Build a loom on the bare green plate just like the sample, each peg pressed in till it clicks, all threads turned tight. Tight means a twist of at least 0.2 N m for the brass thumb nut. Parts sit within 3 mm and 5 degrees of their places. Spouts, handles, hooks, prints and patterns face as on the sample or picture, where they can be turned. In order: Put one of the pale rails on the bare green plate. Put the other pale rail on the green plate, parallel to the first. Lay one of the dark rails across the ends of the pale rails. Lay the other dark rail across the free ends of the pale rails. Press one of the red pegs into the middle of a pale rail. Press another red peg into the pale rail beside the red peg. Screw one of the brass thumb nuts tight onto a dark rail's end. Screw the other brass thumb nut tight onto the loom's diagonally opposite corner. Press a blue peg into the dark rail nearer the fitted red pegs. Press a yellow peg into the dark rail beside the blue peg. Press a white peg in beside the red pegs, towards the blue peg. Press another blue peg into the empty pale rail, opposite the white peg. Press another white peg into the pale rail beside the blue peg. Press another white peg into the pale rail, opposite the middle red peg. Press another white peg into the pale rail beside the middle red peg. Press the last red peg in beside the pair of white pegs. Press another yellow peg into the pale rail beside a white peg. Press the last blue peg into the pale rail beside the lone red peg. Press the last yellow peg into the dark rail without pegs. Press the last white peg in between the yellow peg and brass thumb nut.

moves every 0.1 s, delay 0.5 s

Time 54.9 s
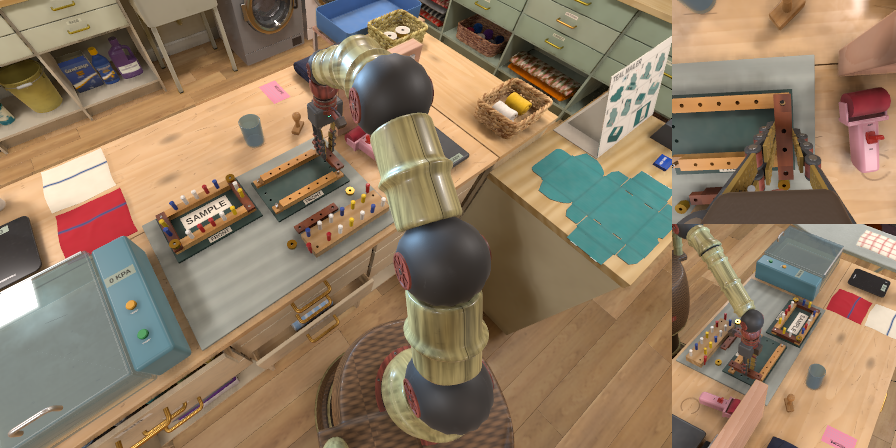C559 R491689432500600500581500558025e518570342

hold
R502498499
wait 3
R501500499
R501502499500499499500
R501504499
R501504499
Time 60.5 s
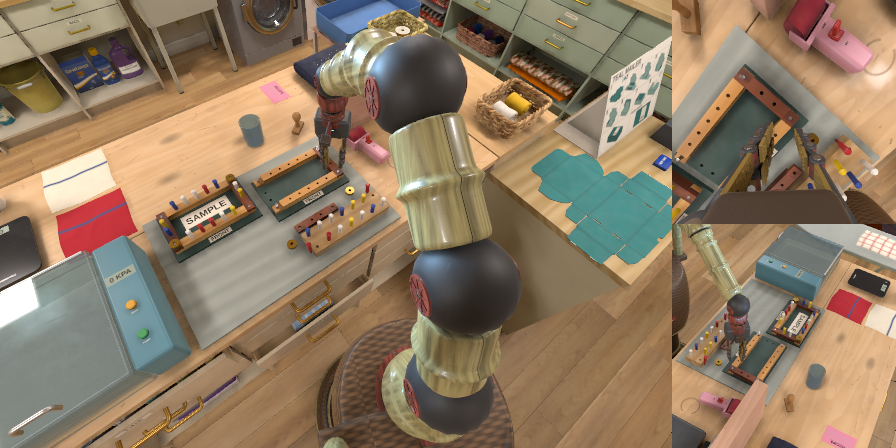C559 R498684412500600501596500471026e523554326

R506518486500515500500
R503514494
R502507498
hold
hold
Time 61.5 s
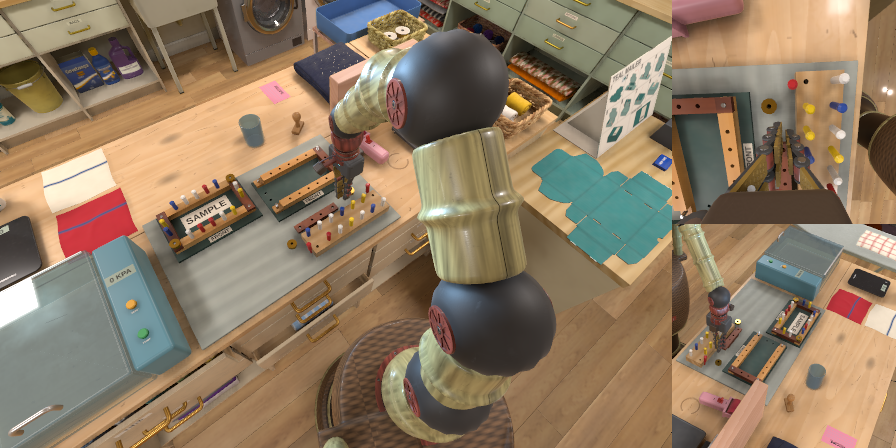C559 R506691391500600500559500420005e526549317

R500520498
R499521498
R494516494
R488506489
R484499487
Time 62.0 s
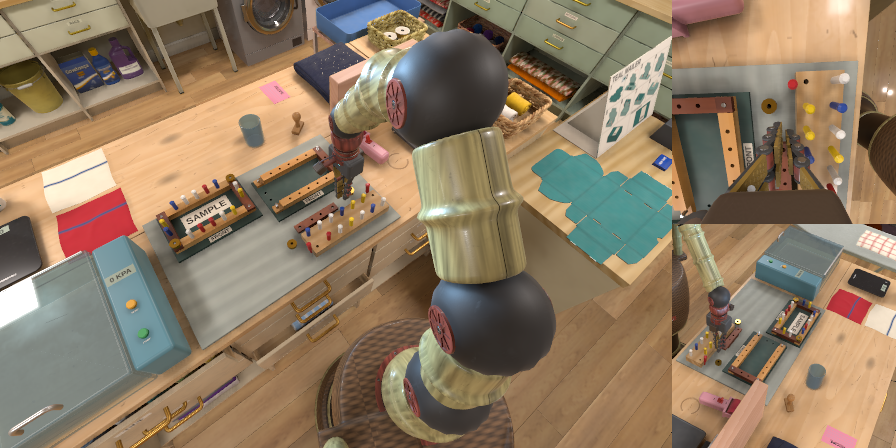C559 R505693391500600500560500420005e526551319

R484498485
R484499486
R484499486
R483499487
R483498486
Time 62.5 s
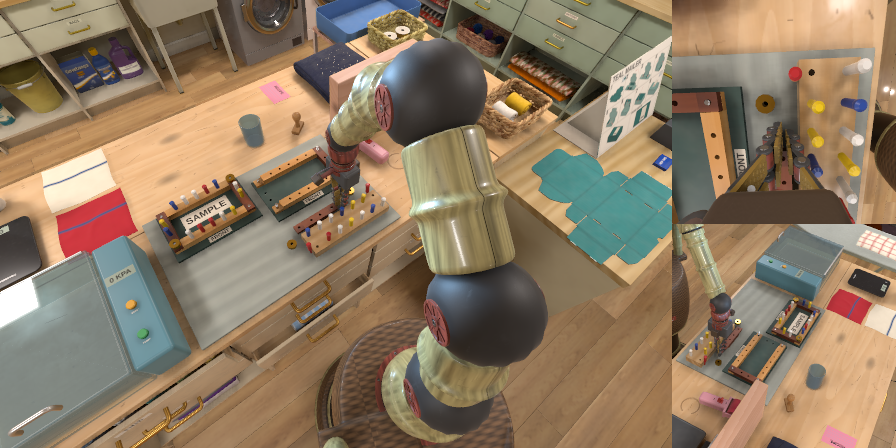C559 R502701388500600500560500420005e523553319

R484498486
R484498486
R484499486
R484499486
R484499486
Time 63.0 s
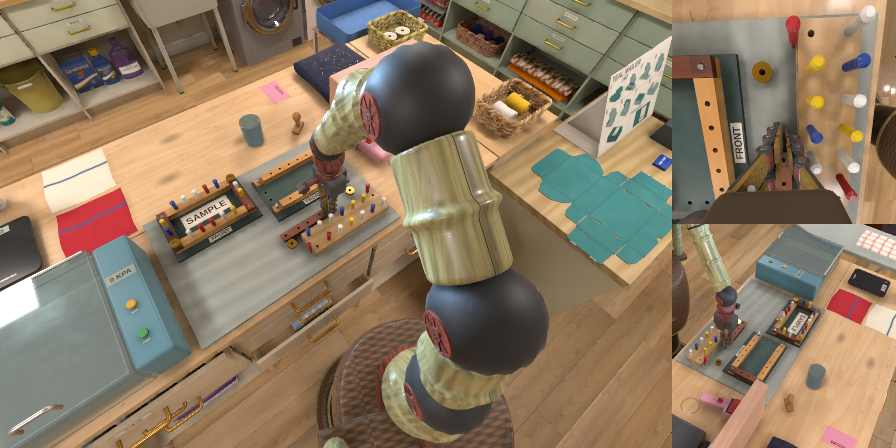C559 R493701382500600501560500420005e519552317

R484498487
R486498488
R489498490
R494499493
hold
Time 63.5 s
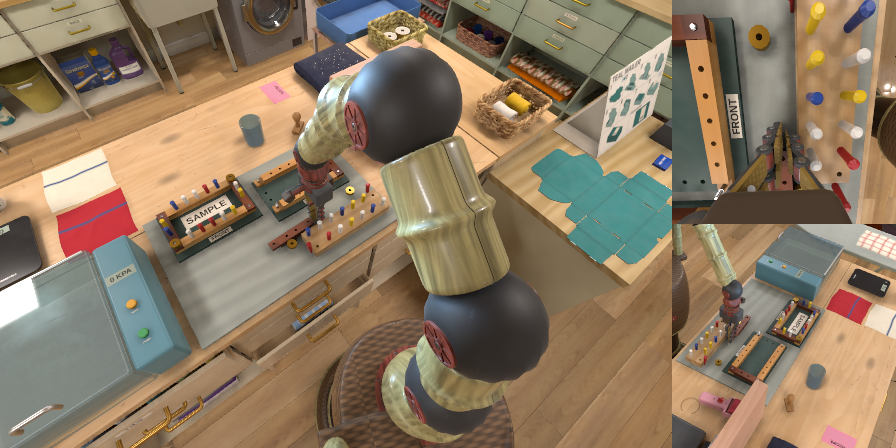C559 R484701375500600501560500420005e515551313

hold
R501498500
hold
hold
R501492499
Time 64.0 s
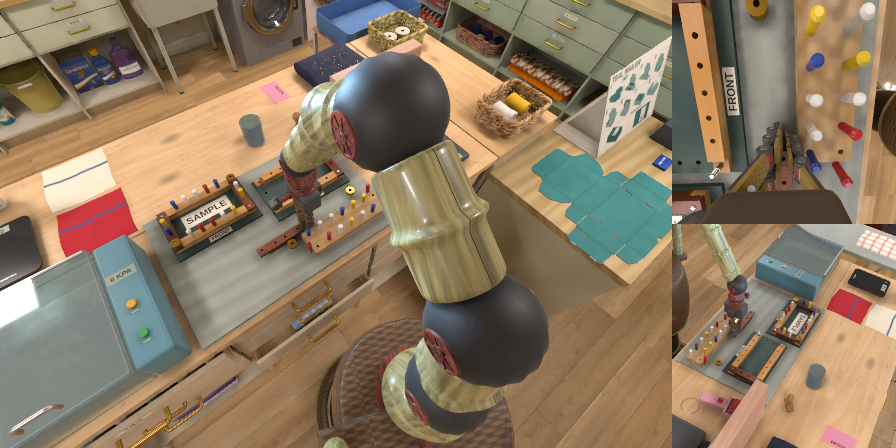C559 R479701371500600501560500420005e513551312

R502485499
R501471499
R500463498
R493462495
R486470489499500500536
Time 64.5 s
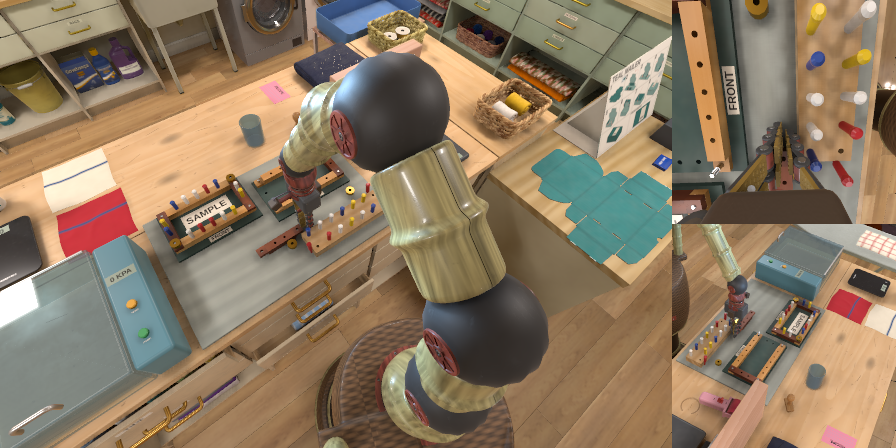C559 R478701371500600500560500420005e513551311

R473483480
R463493474
R459501471
R462505473
R474516480
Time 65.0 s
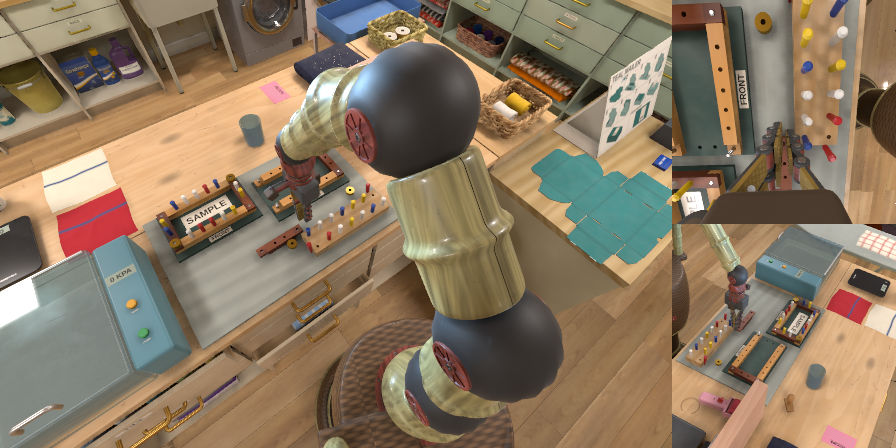C559 R475685369500600501559500420005e515544303

R486526488
R496526495
R500518499
R501507500
R502501499
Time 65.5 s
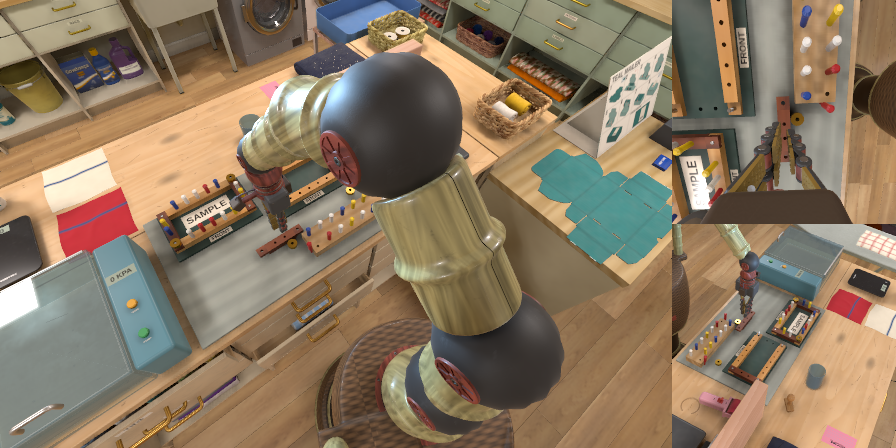C559 R459685358501600500560500420016e508545299

hold
hold
hold
R501504499
R501509498500500500475
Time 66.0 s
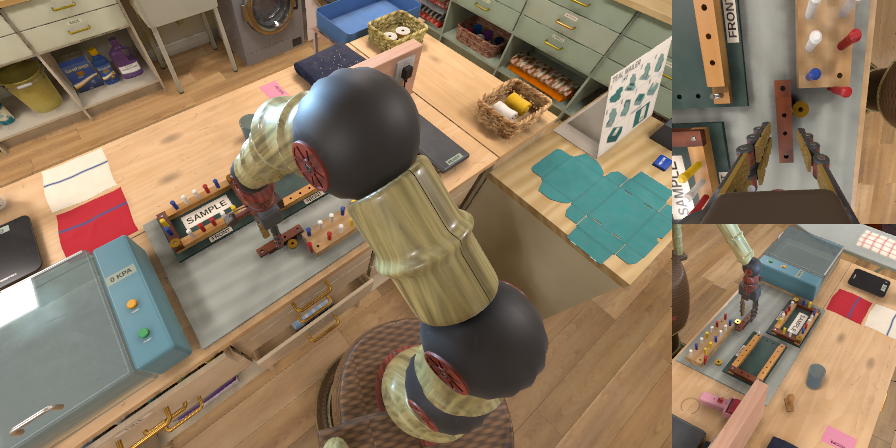C559 R456695356500600500560500420041e504548302

R502512498
R501511499
R502507499
hold
hold
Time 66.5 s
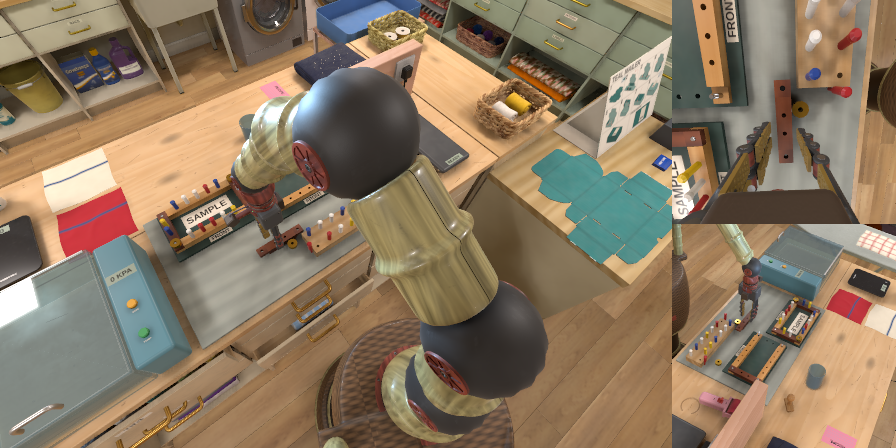C559 R456696356500600500560500420041e503549303

hold
R501492499500496500500
R501485499500491500500
R501472499500483501500
R502462498500476500500
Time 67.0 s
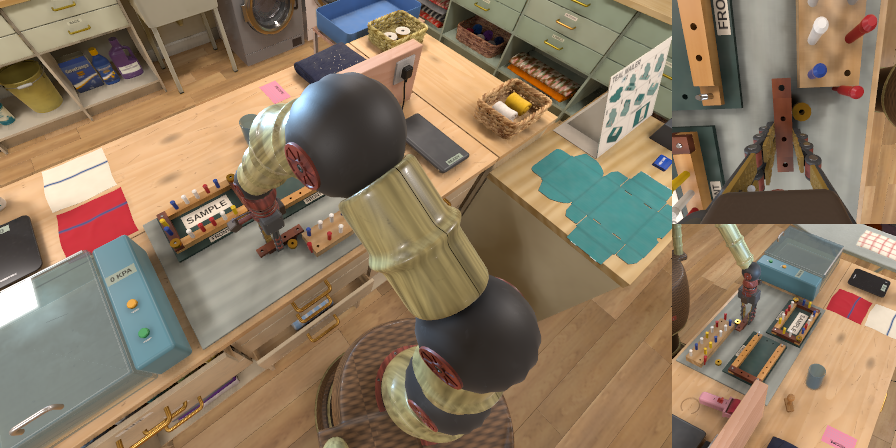C559 R457701355500600500560500420026e502551304

R501452499500470500500
R500449501500467500500
R499455508500469500500
R497466518500472499500
R494481532499471499500
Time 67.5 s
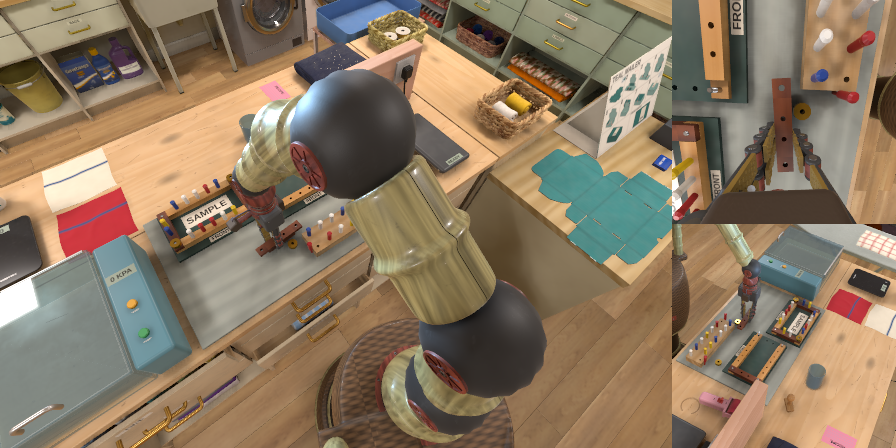C559 R457694355500600500572500431025e507546300

R492492543500468499500
R491498549500466500500
R491498550501466501500
R491498550501466501500
R492500547501466501500
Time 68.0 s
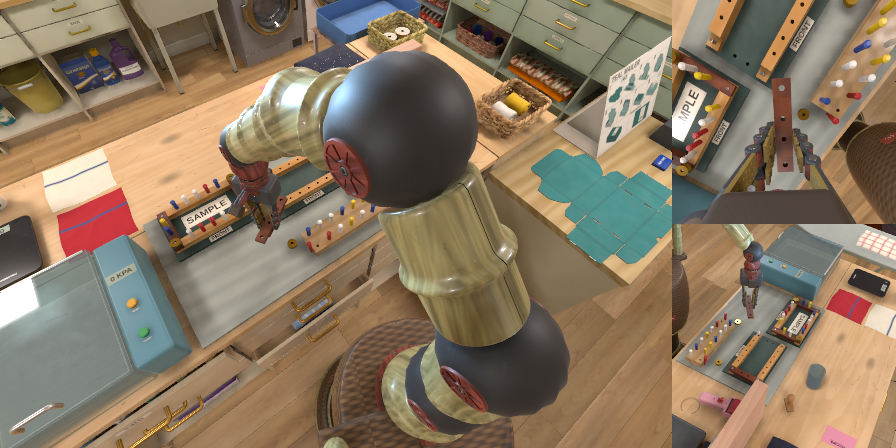C559 R455673361500600500597500477025e510542298

R494511538501471500500
R495522527502478500500
R498534513502488500500
R500538504501495501500
R502532498
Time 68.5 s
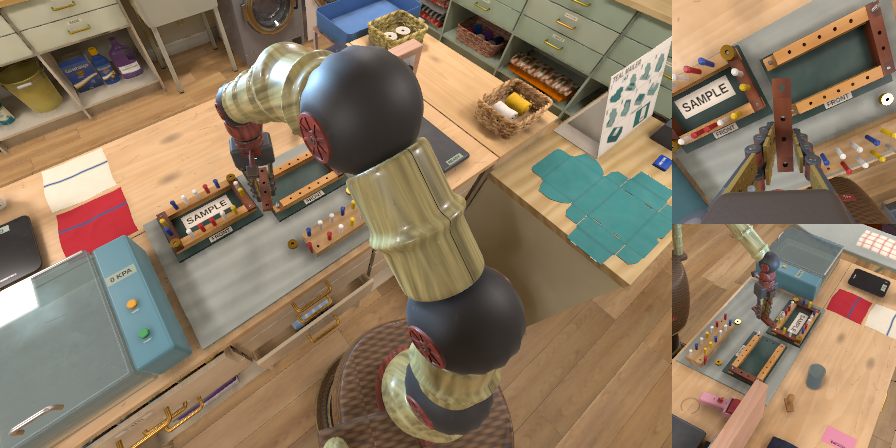C559 R450673385500600499594500535025e504551313

R502520498
R501507499
hold
R501498499
hold
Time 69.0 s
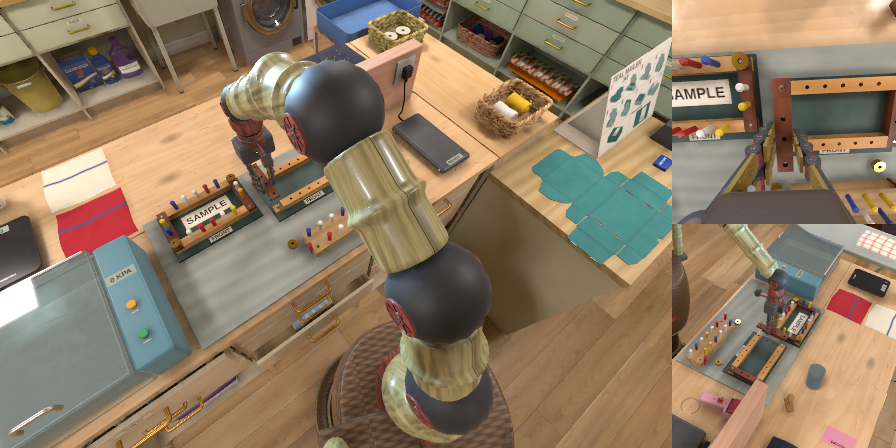C559 R448687395501600499581500559025e499561322

hold
R501500499
R501502499
R501504499
R502504499
R502503499
hold
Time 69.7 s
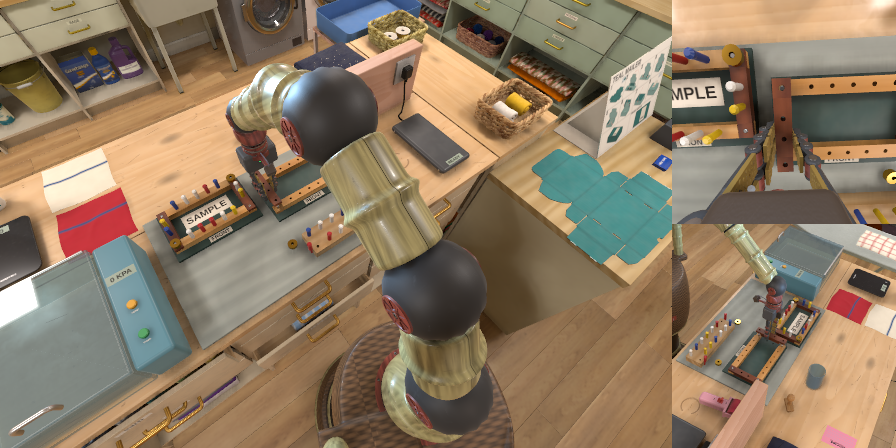C559 R448691395500600500581500559025e498562323

hold
hold
R501501499
R501504499
R501506499
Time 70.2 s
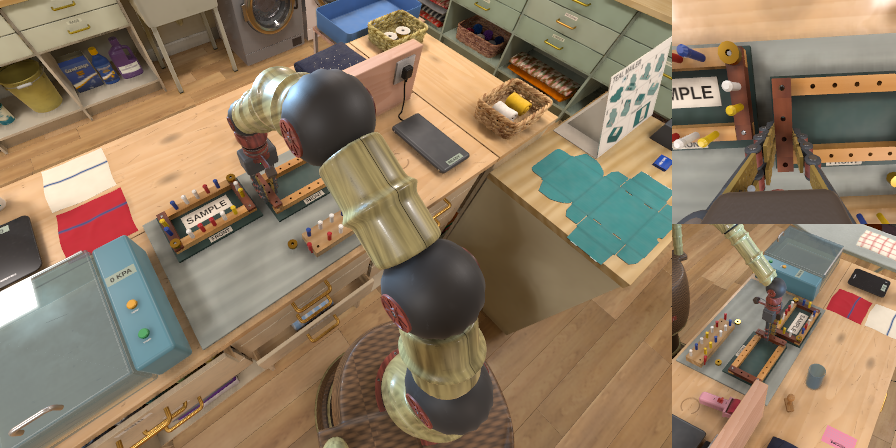C559 R448694394500600499581500559025e498563324

R501505499
R502503499
hold
hold
R501497499
hold
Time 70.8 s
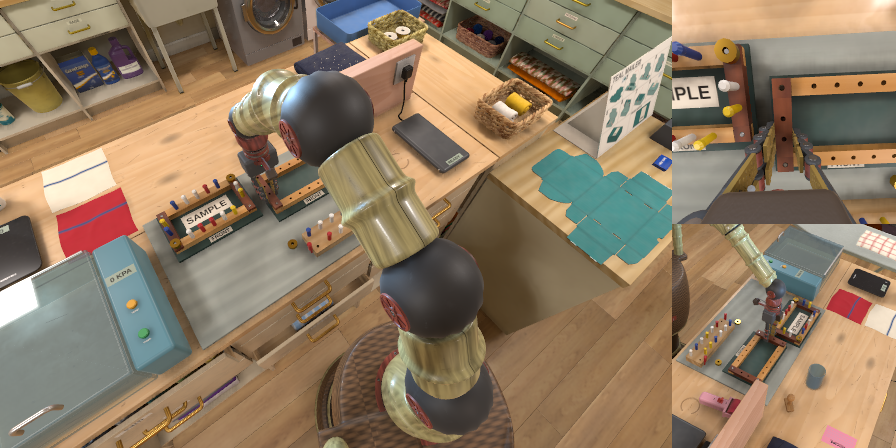C559 R448696394500600499581500559025e497564324

hold
R501501499
R501504499
R501504499
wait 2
R501499499500500500512
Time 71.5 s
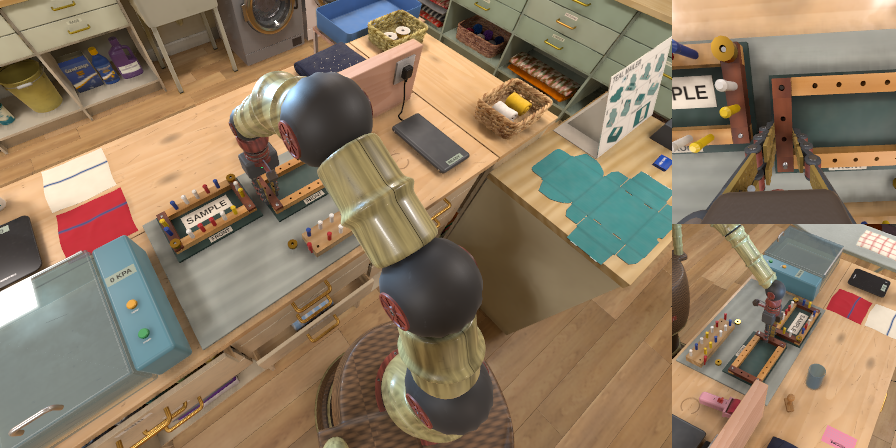C559 R448697394500600500581500559025e497565325

hold
hold
hold
hold
hold
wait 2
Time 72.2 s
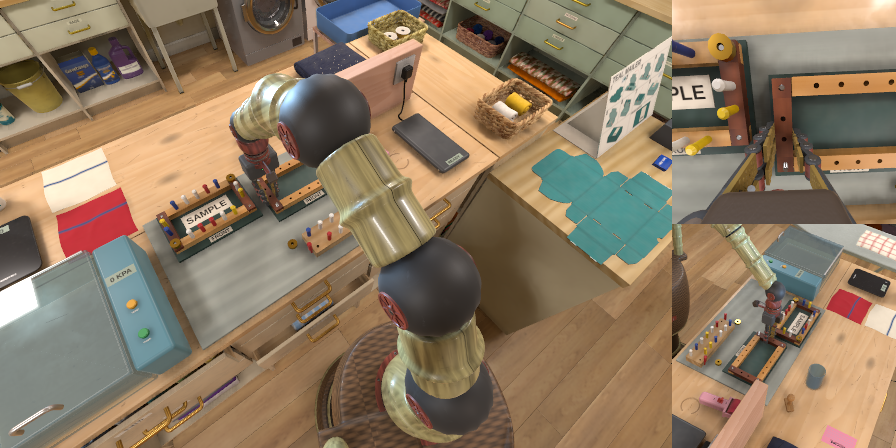C559 R448698394500600500581500559025e497565325

hold
hold
R501492500500502500500
R502485499500504500500
R502472499500508500500
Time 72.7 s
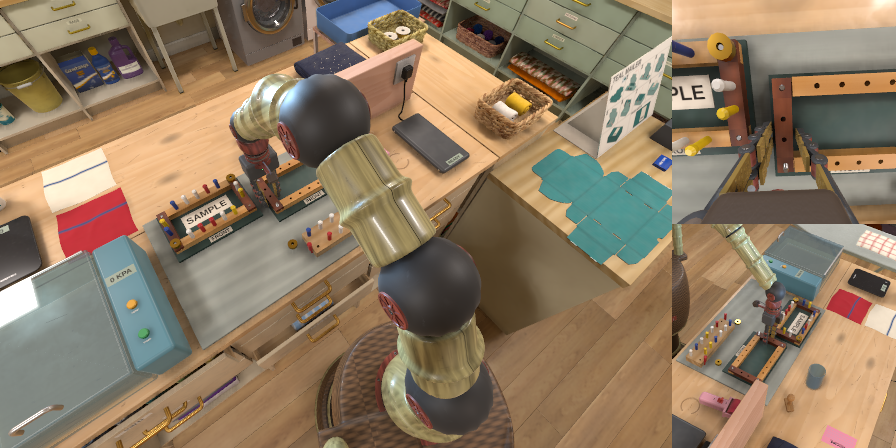C559 R448699394500600500581500559037e497565325

R505464498500511500500
R515466500500513500500
R528476501500514500489
R542488502500515500500
R551495503500517500500
R557499502500518500500
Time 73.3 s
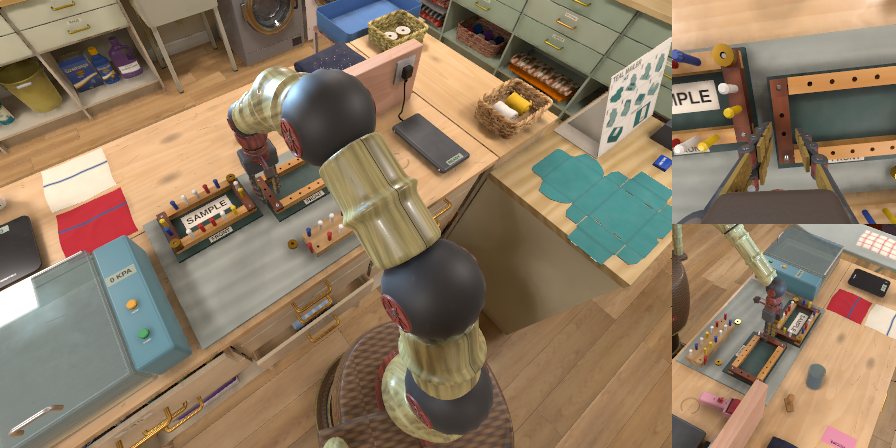C559 R449689394500600500587500550037e499561322

R558498503500519499500
R557498503500518499500
R557499502500518499500
R557499502500518499500
R558498503500519499500
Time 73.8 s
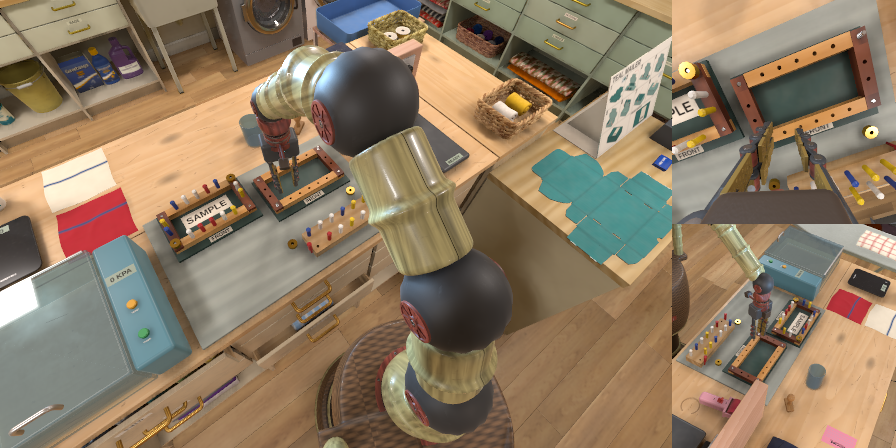C559 R469684396500600500597500524028e510554319

R558498502500519500500
R557498503500518500500
R553499502500517499500
R547500502500515499500
R533502501500510499500
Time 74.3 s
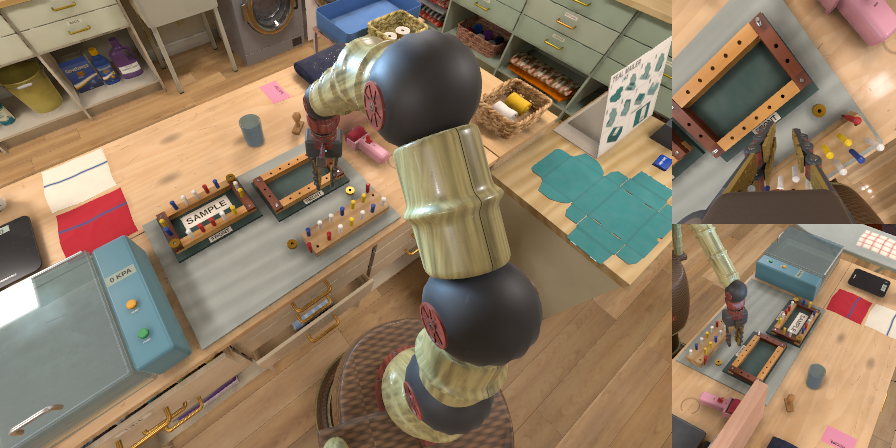C559 R497684398500600500600500492026e523549318

R520503501500505499500
R508502500500502499500
hold
hold
hold
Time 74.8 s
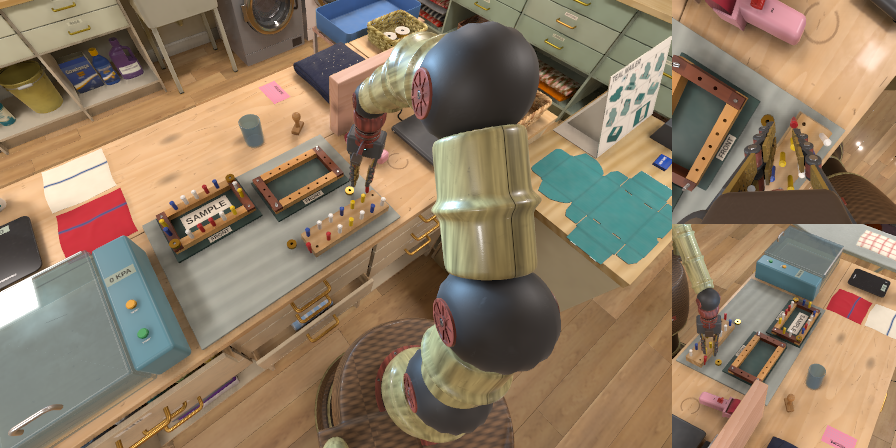C559 R521684399499600500594500465026e533548318

R501498499
R501500500
R501503502
R501508502
R501514501
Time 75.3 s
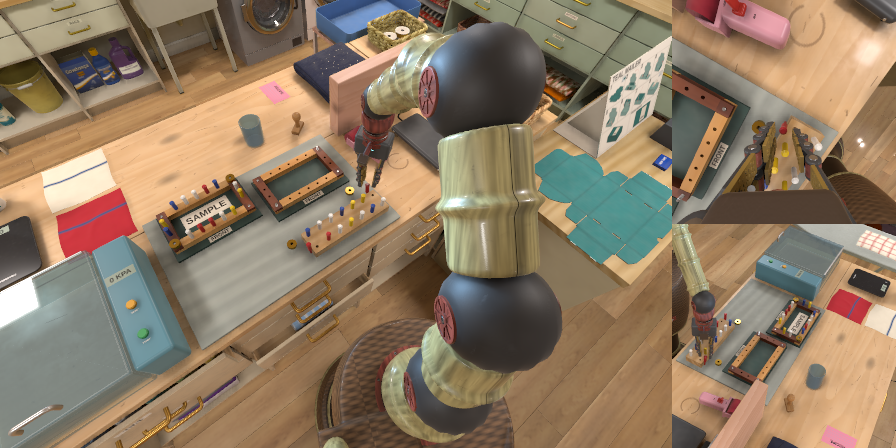C559 R523685399500600500593500464026e534548319

R500515499501500500474
R500512499
R501506498
hold
R501499499
hold
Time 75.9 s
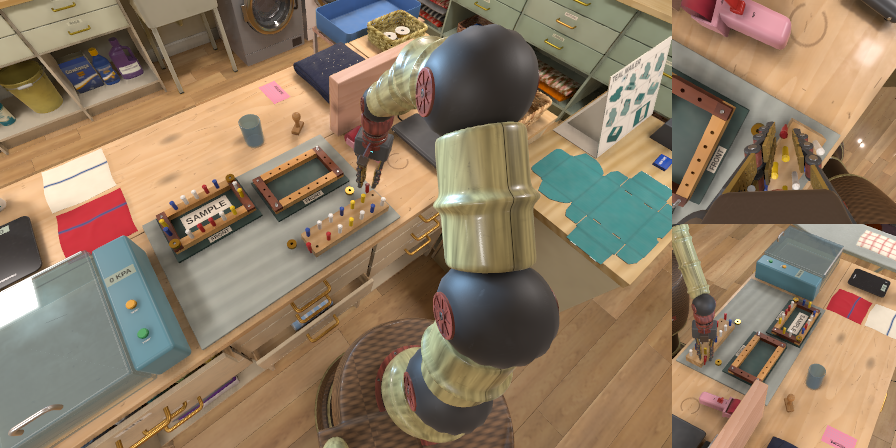C559 R523690400500600499593499464026e534551322

hold
hold
hold
hold
hold
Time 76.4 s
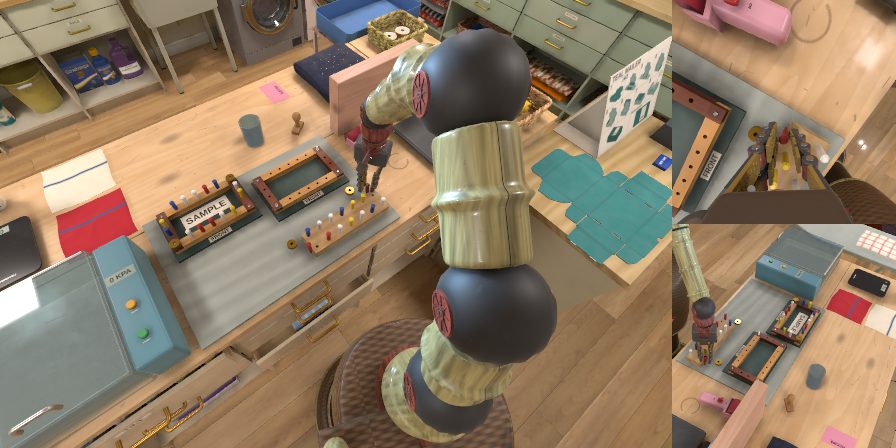C559 R523692400500600500593500464013e534552322

R501493499
R500486499
R495476499
R488472499
R474478500499500500500
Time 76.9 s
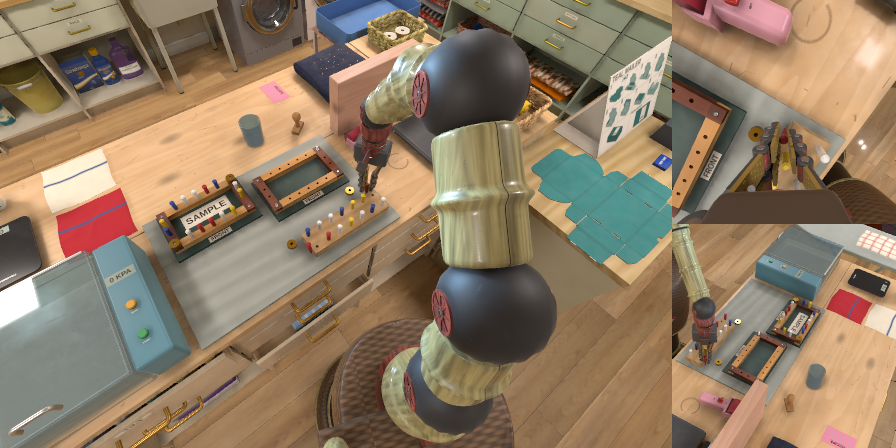C559 R523692400500600500593500464011e534552322

R461487502
R450496502
R446498502
R446499501
R447497501
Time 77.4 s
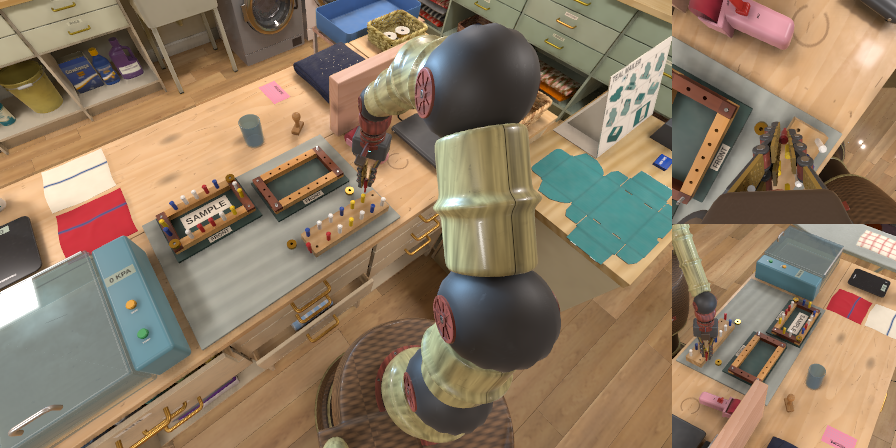C559 R520684400500600501593500464011e532548318

R452498501
R458499501
R471502501
R483503500
R494502500
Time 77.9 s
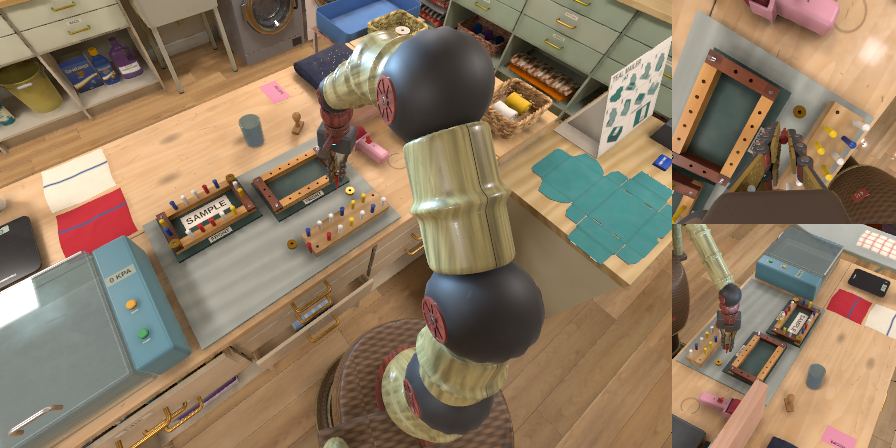C559 R495682401501600500593499464011e520551320

hold
R502498499
hold
hold
R501499499502500500500
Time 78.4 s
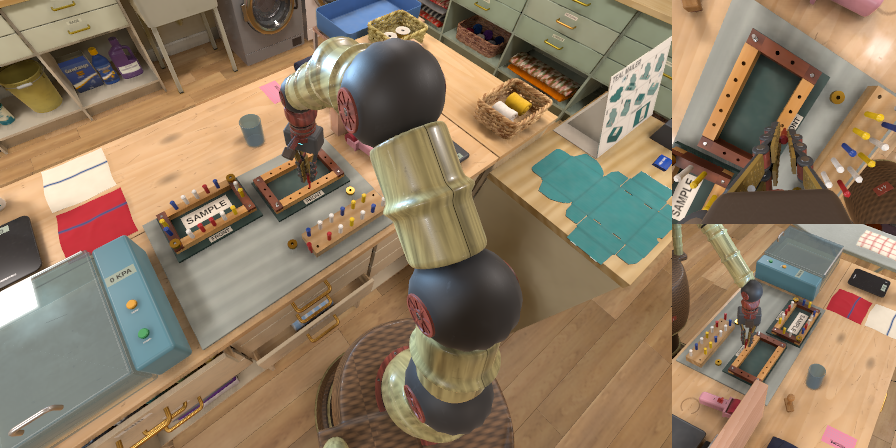C559 R478683402501600500593499464011e514554322

R502499499505500500500
R503500499507500500500
R503501499505500500500
R502503499
R501504500501500499500
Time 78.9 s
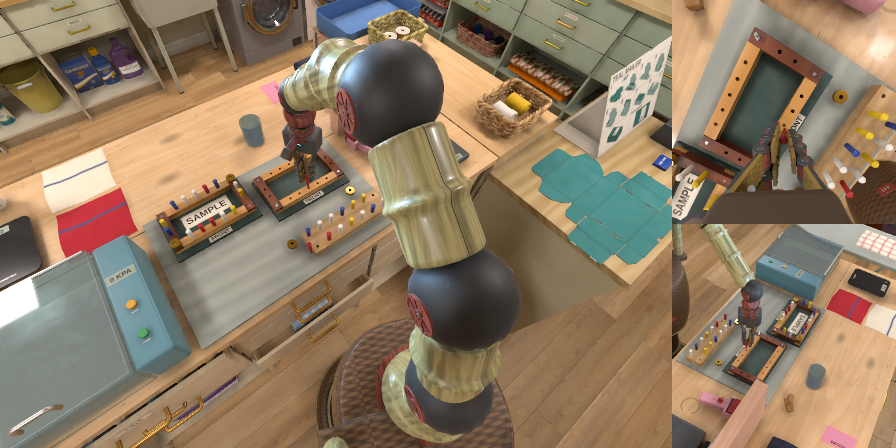C559 R478684402500600500593500464011e514554322

R500504500
R500503499
R501503498
hold
hold
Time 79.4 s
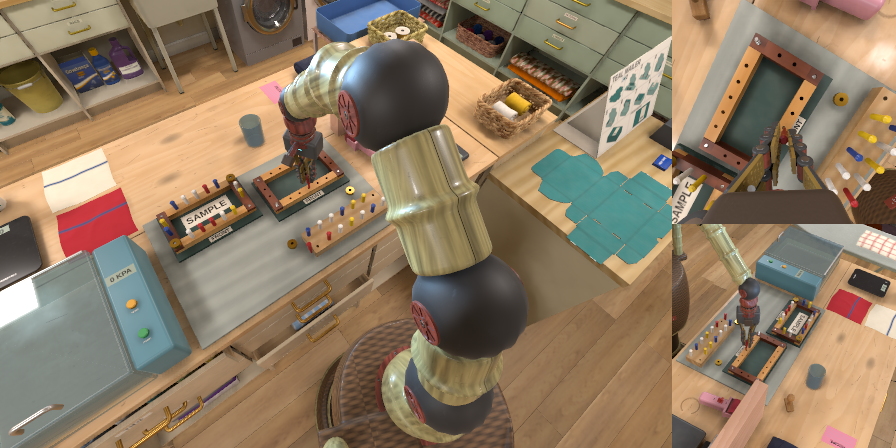C559 R478685402501600507593502464011e514553320

hold
R501504499
R501509499
R501513498
R502513498
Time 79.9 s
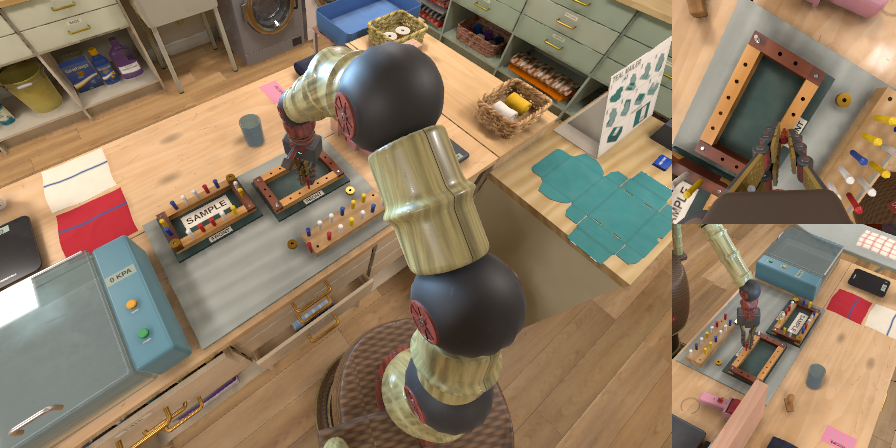C559 R478687402501600508593502464011e514554320

R503513497
R503513495
R504514495
hold
R503514495
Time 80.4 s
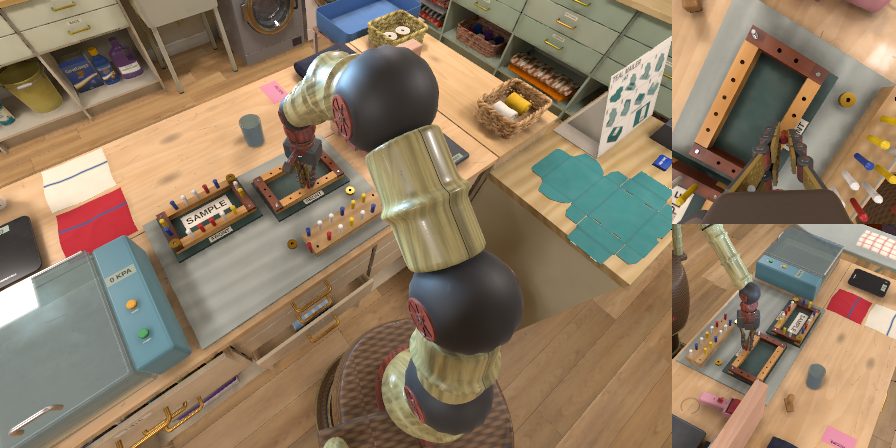C559 R478692402501600508593502464011e513556322

hold
hold
R503510496
R503506497499500500515
R502504498
